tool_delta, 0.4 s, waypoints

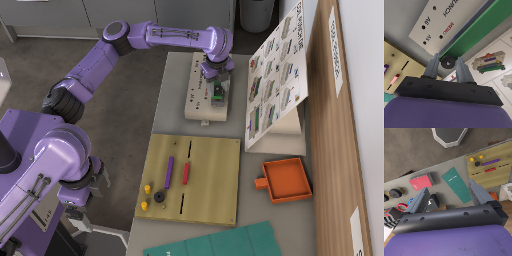R -250 794 389, 0 100 1, 23 -1 97, 94. L 25 1050 919, 0 100 0, 89 0 45, 42. Base. Camera 1148, -5 81 59, 100 6 0

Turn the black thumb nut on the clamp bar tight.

R500500500502500499500 L500500500500500376500 B499500500
